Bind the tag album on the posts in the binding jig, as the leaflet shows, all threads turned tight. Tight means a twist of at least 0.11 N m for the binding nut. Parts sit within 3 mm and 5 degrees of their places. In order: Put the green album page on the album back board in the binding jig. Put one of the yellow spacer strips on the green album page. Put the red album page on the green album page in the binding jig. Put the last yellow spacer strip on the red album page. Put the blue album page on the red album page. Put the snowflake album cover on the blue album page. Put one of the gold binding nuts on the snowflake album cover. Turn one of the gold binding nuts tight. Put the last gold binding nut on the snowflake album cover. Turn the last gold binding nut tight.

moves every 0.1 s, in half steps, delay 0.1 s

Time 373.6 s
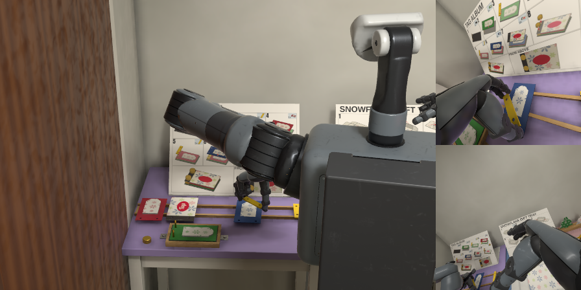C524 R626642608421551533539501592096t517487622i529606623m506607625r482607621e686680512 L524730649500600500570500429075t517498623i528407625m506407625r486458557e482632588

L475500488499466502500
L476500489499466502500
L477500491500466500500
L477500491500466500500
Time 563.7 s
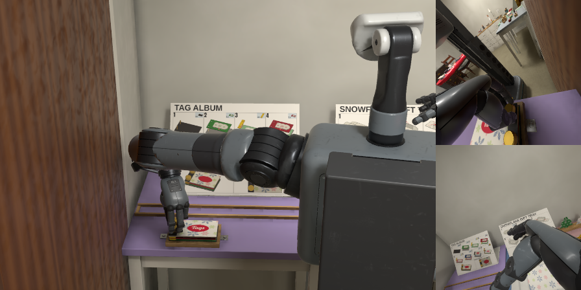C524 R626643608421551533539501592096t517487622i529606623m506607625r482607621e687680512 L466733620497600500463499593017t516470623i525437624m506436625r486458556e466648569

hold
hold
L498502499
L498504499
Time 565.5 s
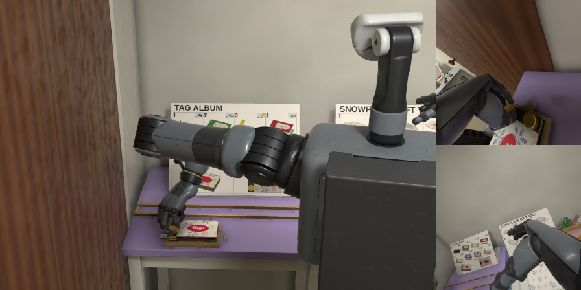C524 R626643608420551533539501592096t517487622i529606623m506607625r482607621e687680512 L467734621498600499580502561016t517469623i525437624m506436624r486457556e463637568

L503500499500610500500
L502500497498612499500
L502500497498612499500
L502500497498610499500
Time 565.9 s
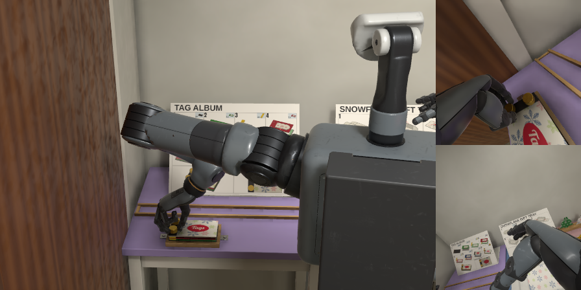C524 R626642607420551533539501592096t517487622i529606623m506607625r482607621e687680512 L468734621499600499598501481016t517469623i525437624m506436624r486457556e458626558

L501500496499608497500
L501500496499606497500
L499500494501586498500
L499500497501560498500
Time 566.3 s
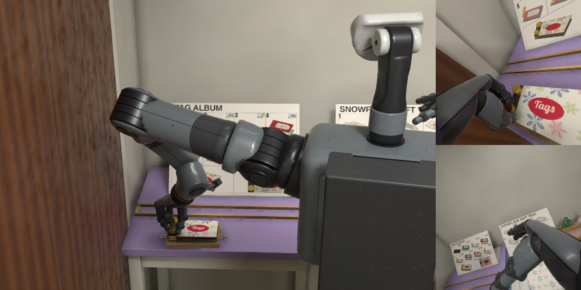C524 R626642607420551533539501592096t517487622i529606623m506607625r482607621e687680512 L468734620499600498555499417016t517469623i525437624m506436624r486457556e457616550

L498500499499532497500
hold
hold
hold
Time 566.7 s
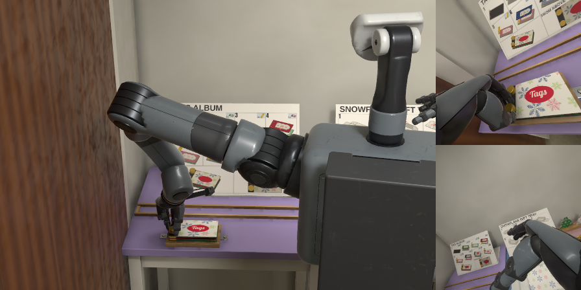C524 R626643608420551533539501592096t517487622i529606623m506607625r482607621e687680512 L468734620500600498536498407017t517469623i525437624m506436624r486457556e457614548

L498496499500484500500t499493498i500503499m500505498
L498492499500466500500t500498500i500501500m500502500
L499492502502442501500t500501500i500499500m500499500
L501494503501422503500i500499500m500499500
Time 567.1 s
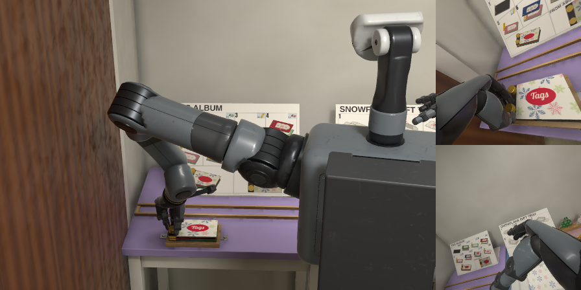C524 R626643608421551533539501592096t517487622i529606623m506607625r482607621e687680512 L468733620500600499552499415018t516470623i525436625m506435625r486457556e457616550

L501494503499404502500t500501500i500498500m500498500
L501496503500394500500t500502500i500498500m500498500e511546551
L502498504502390501500t500504500i500496500m500496500
L501498506501390503500t500503500
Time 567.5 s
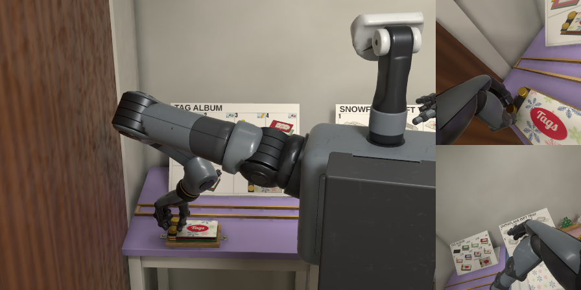C524 R626642607421551533539501592096t517487622i529606623m506607625r482607621e687680512 L468732620500600500596500471023t517472623i525433625m506433625r486457556e459625559

L499500502499388502500t500502500r500501503
L499500502500388500500t500502500r500502506
L499500502503390499500r500503506
L499502502502390501500r500502507
